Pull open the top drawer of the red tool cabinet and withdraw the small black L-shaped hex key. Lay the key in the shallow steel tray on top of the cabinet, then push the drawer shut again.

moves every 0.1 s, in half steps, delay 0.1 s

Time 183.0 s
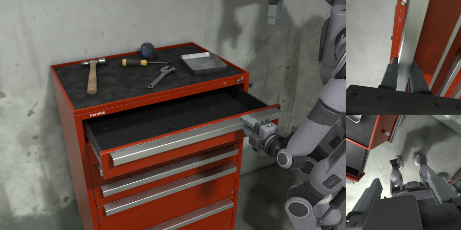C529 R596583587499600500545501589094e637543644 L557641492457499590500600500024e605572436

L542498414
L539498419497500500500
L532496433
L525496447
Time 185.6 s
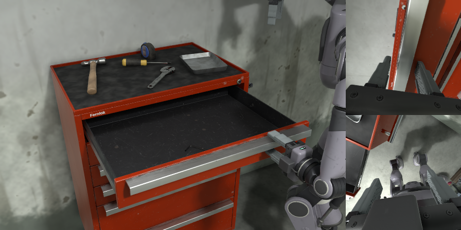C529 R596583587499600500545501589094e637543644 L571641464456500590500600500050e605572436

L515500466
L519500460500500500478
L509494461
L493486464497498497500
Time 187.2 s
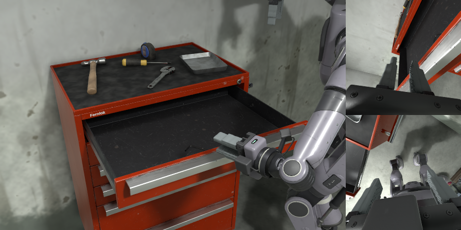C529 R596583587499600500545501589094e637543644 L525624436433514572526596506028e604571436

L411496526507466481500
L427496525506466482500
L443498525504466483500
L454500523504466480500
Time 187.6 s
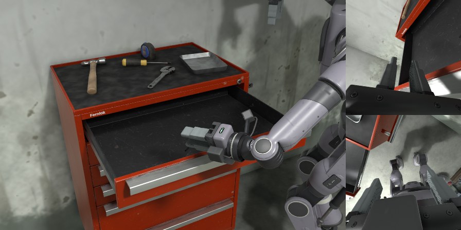C529 R596583587499600500545501589094e637543644 L506622441419520555535592519028e604569437

L467502523506468479500
L478504524506468479500
L487508522507470478500
L494510521509472477500
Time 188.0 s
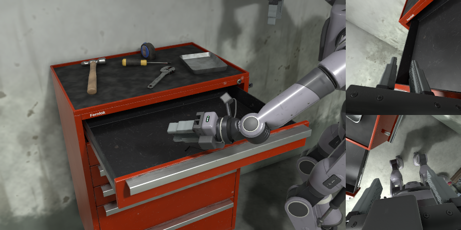C529 R596583587499600500545501589094e637543644 L498623446411532533543584533028e606562438

L501512520510474475500
L507516520512474474500
L511520519513476473500e518518487
L517524523516478473500e523534481
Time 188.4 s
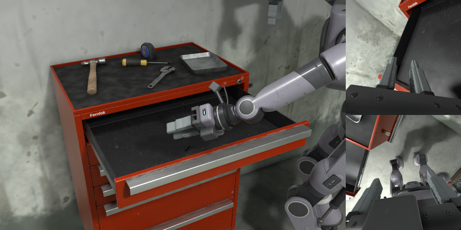C529 R596583587499600500545501589094e637543644 L498625450413545520548574546028e608561437

L518524521515478474500
L523528530517480470500
L525526529517480470500
L526528530518484472500
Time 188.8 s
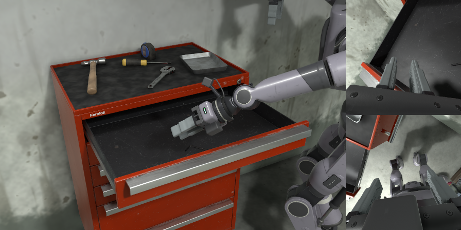C529 R596583587499600500545501589094e637543644 L502630455421560512553558562028e610566435

L529528533518484472500
L528526536518484472500
L531526536518484469500
L535526538518486469500
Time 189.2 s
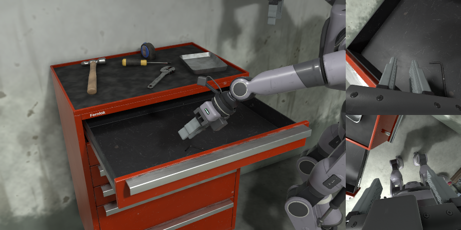C529 R596583587499600500545501589094e637543644 L508635462434574511555538575028e609567435

L536524543519486470500
L538520544518486472500
L538516541518488472500
L531512536515490474500
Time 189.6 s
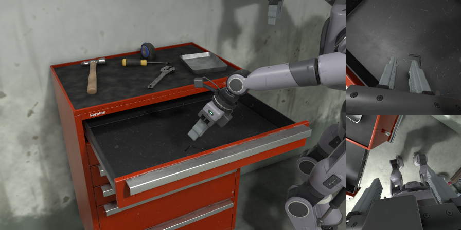C529 R596583587499600500545501589094e637543644 L516640471450585515552515584028e607569435

L522508526511494482500
L513506515507496489500
L508504506503498495500
hold
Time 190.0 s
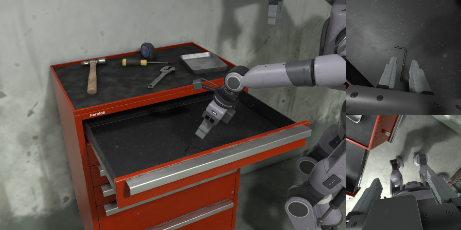C529 R596583587499600500545501589094e637543644 L522642477462590520548501588028e606571435

L500500500
hold
L497502500
L496510501
L495522504500498500500
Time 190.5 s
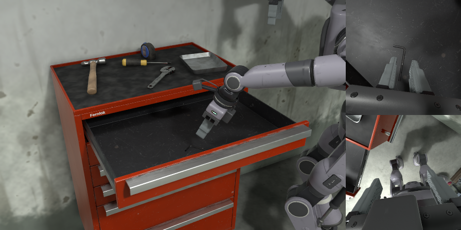C529 R596583587499600500545501589094e637543644 L522642477463590520548500588028e605572435

L492538506500496500500
L489550509500494500500
L492548506
L495536504
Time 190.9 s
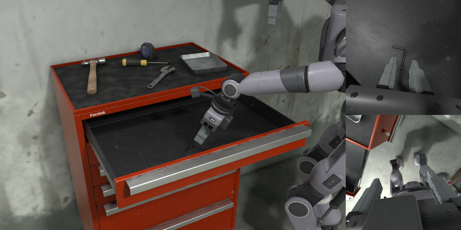C529 R596583587499600500545501589094e637543644 L520649479462591519545500589028e602576436

L498526501
L499522498
hold
L500504500
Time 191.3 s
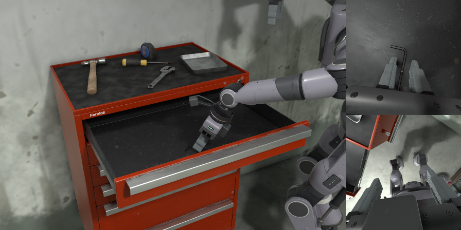C529 R596583587499600500545501589094e637543644 L520656479462590519545500589028e601579437

hold
hold
L500506500
L500508500
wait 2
L500504500502500499472
L500502500
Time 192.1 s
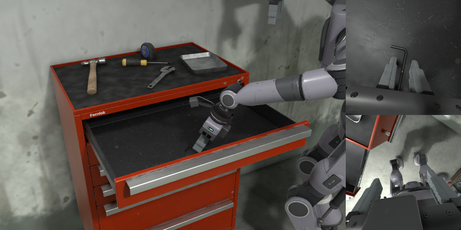C529 R596583587499600500545501589094e637543644 L520656479461590519545500589028e601579437

L500500500
hold
hold
hold
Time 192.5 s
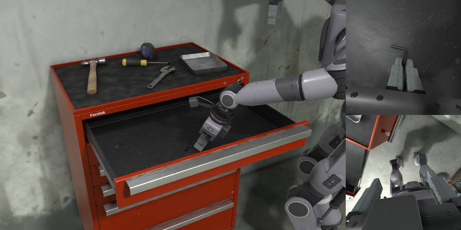C529 R596583587499600500545501589094e637543644 L520656479462590519545500589005e601579437

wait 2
L500490500
L501476502
L502452499498504501500
L502432499498510501500
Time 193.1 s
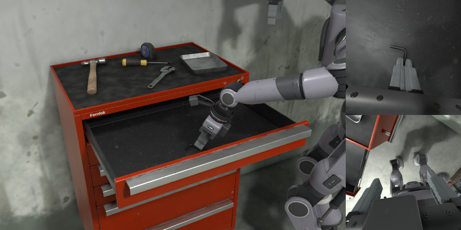C529 R596583587499600500545501589094e637543644 L520654479462590520545499589004e601578437

L503414500500514500500
L506400500500518500500
L504394499499518498500
L504394502499520498500
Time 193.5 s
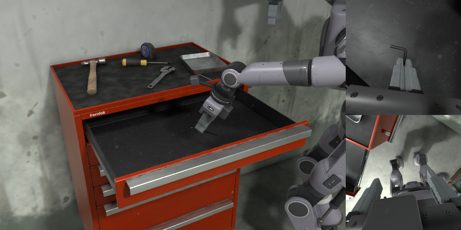C529 R596583587499600500545501589094e637543644 L520636479463590523553500585004e605572436

L506400519500522500500
L507408539500522500500
L507436567502520499500
L507464589502520499500
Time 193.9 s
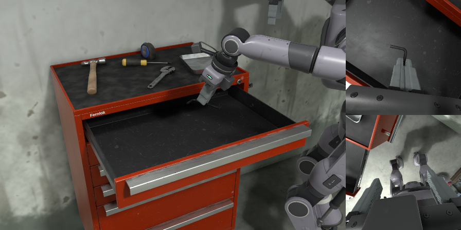C529 R596583587499600500545501589094e637543644 L521614483468590528566500575004e604574436

L505486601500518500500e424598547
L506498605500514500500e426576558
L506502608500514500500e431554564
L507504607502516499500
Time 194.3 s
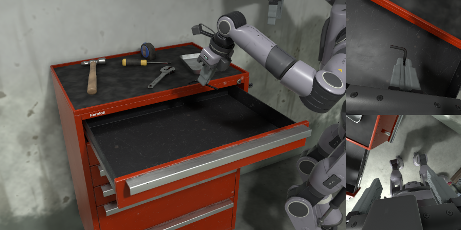C529 R596583587499600500545501589094e637543644 L523609504472590532575500566004e589592445

L506502608502516499500
L504502607500514500500
L506502608500514500500
L506502605502516499500
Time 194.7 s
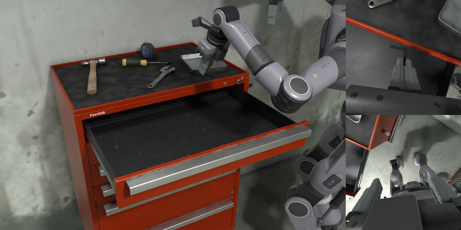C529 R596583587499600500545501589094e637543644 L524609530476591535583500556004e573600465

L506502605502516499500
L506502605501514502500
L506500608501514502500
L506500608502516499500
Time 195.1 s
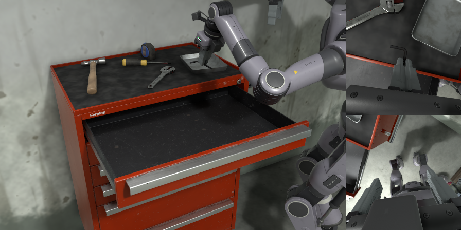C529 R596583587499600500545501589094e637543644 L526609550480591537588500547004e567601478

L506500608502516499500
L504502607501514502500
L506510605501514502500
L505520601500516500500
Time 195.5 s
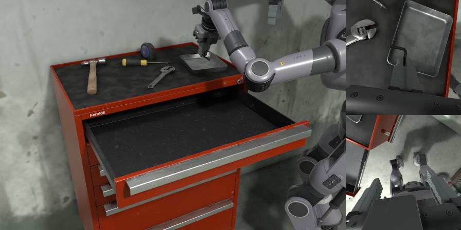C529 R596583587499600500545501589094e637543644 L528609573484591540593500537004e563599496

L505534585500516500500
L505542564501514502500
L503538540503510500500
L501528520
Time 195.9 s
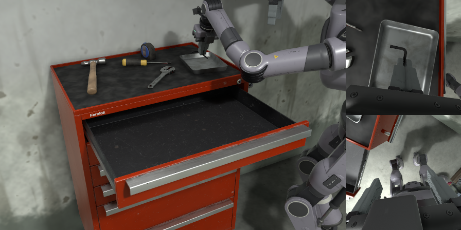C529 R596583587499600500545501589094e637543644 L529615592489591541597500526004e563599510

L500514506500502500500
hold
L500498500
hold
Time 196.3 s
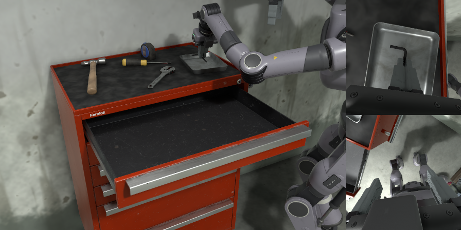C529 R596583587499600500545501589094e637543644 L529619594490590541597500523004e564601512

L500500500
hold
L500506500
L500516500
L500528500
L500538500
